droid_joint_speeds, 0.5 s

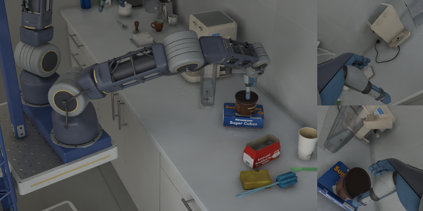R joints 46 61 50 75 -11 39 -61, 816 -244 139, 1 2 -100, 69 72 2, 71, tips 9 -4 104, 17 79 105, 3 80 107, -10 82 102. L joints 21 7 -17 117 45 34 -71, 599 340 300, 0 0 -100, -100 0 0, 81, tips 13 10 103, 18 -89 104, 3 -89 105, -11 -90 102. Torso joints 469. Camera -298 -1358 1067, 46 70 -54, 83 -55 0

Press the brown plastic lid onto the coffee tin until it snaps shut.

[0.00, 0.00, 0.00, 0.00, 0.00, 0.00, 0.00, 0.00, 0.000, 0.001, 0.002, 0.001, 0.009, -0.001, 0.000, 0.020, -0.003, 0.000, 0.013, 0.000, 0.00, 0.00, 0.00, 0.00, 0.00, 0.00, 0.00, 0.00, 0.000, 0.000, 0.000, 0.000, 0.000, 0.000, 0.000, 0.000, 0.000, 0.000, 0.000, 0.000, 0.000]
